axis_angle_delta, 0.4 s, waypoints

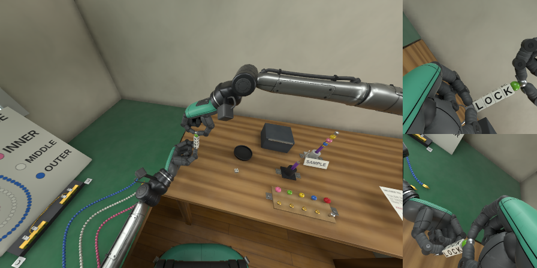R 452 18 963, -2 5 -100, 33 94 4, 1, tips 18 34 106, 19 56 108, 6 44 64, -10 41 58, -22 41 52. L 451 12 892, 26 -95 19, -97 -26 0, 0, tips 18 -36 106, 19 -55 108, 7 -44 67, -10 -42 60, -22 -41 54. Base. Head 0 38. Camera 147 0 1281, 69 0 -72, 0 -100 0

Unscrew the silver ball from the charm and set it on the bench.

right position: 0.0 0.1 0.5; rotation: 0.06 -0.02 1.00 9.1; gripper: 0.0; thumb: 0.0 0.2 -0.2; index: 0.1 -0.4 -0.2; middle: 0.0 0.0 0.0; ring: 0.1 0.0 0.1; little: 0.0 0.0 0.0
left position: 0.0 0.0 0.0; thumb: 0.0 -0.3 -0.2; index: 0.0 0.2 -0.1; middle: 0.0 0.0 0.0; ring: 0.0 0.0 0.0; little: 0.0 0.0 0.0
base: 0.0 0.0 0.0
